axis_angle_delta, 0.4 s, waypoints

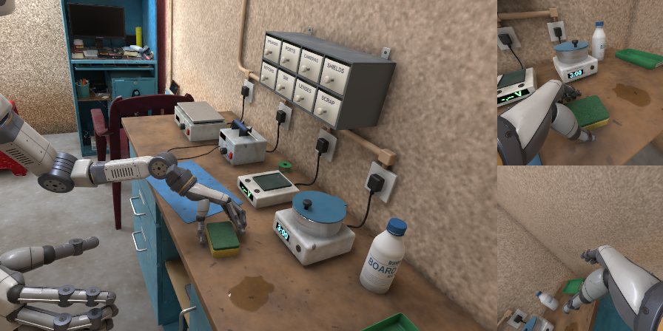R 508 -12 259, 68 72 -11, 73 -67 12, 96, tips 15 -12 123, 21 106 124, 4 106 125, -13 107 122, -28 104 102. L 535 372 28, 44 -37 -82, -80 -57 -17, 83, tips 15 2 124, 21 -96 127, 4 -96 125, -12 -97 122, -27 -94 108. Camera 739 -248 583, -22 85 -48, 94 31 11

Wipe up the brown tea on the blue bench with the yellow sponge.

right position: 0.0 0.0 0.0
left position: 0.0 0.0 0.0; gripper: 6.0; thumb: 0.0 -1.3 0.0; index: 0.0 0.5 -0.1; middle: 0.0 1.5 0.0; ring: 0.0 1.5 0.0; little: 0.0 1.3 0.2
